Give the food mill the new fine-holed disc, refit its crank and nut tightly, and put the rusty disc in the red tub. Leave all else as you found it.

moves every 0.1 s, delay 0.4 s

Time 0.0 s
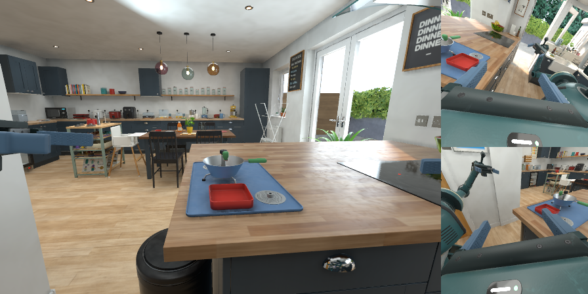C512 R569523302410512542538478590110e616590262 L452511315596510525526486405110e371558254 E507512

hold
R500499500 L500498500
R500495500e500495500 L500495500e500495500
R500489500e500489500 L500490500e500490500
R500484500e500484500 L500484500e500485501
R500480500e501480500 L500479500e500479499
R500475500e502475501 L500475500e499472498
R500475500e501475501 L500476500e499473498
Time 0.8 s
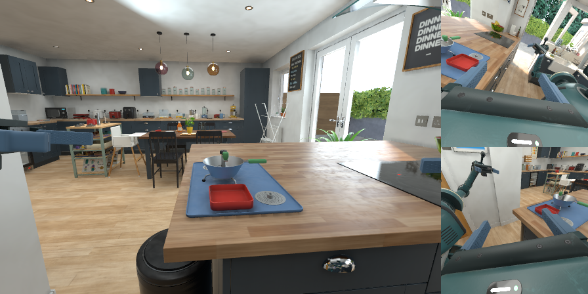C512 R569523302410512542538478590110e616590262 L452511315596510525526486405110e371558254 E507512

R500476500e500477501 L500477500e500476499
R500479500e500479500 L500478500e500479500
R500479500e500479500 L500479500e500478500
R500478500e500478500 L500478500e500478500
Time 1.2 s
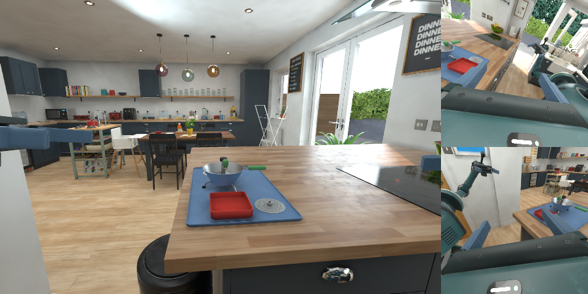C512 R569521302410512542538478590110e617590262 L452510315596510525527486405110e371557254 E507512

R500477500e500477500 L500477500e500478500
R500478500e500478500 L500478500e500478500
R500479500e500479500 L500479500e500479500
R500480500e499480500 L500480500e500481501
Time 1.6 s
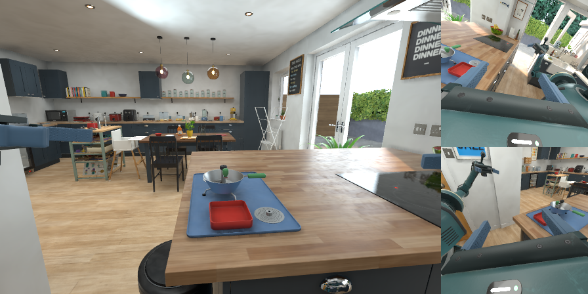C512 R569521302410512542538478590110e617590263 L452510315596510525526486405110e370557253 E507512

R500479500e500479500 L500479500e500480501
R500480500e500480499 L500480500e500480500
R500480500e500479499 L500479500e500479500
R500478500e500478500 L500478500e500477500
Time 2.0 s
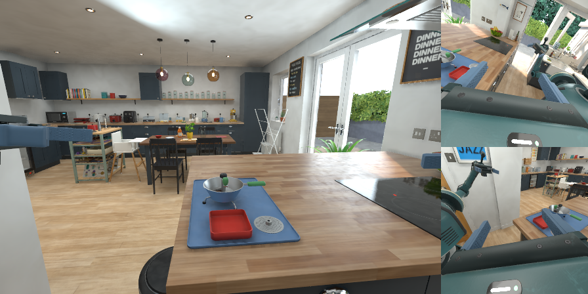C512 R569521302410512542538478590110e617589263 L452509315596510525527486405110e370556253 E507512

R500478500e500478501 L500478500e500478500
R500479500e500480500 L500480500e500480500
R500480500e499480500 L500480500e500481501
R500479500e500479500 L500478500e500479500
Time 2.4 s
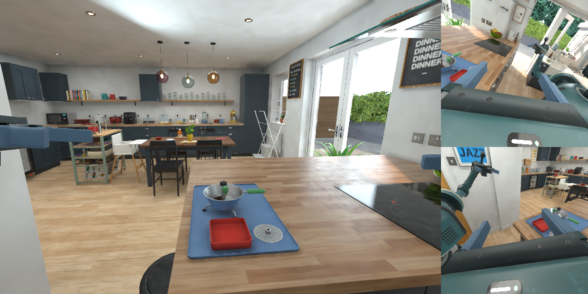C512 R569522302410512542538478590110e617590262 L452510315596510525527486405110e370557253 E507512

R500480500e500480500 L500480500e500480500
R500481500e500481499 L500481500e500481500
R500484500e498483498 L500484500e501486502
R500489500e497488498 L500489500e501492503
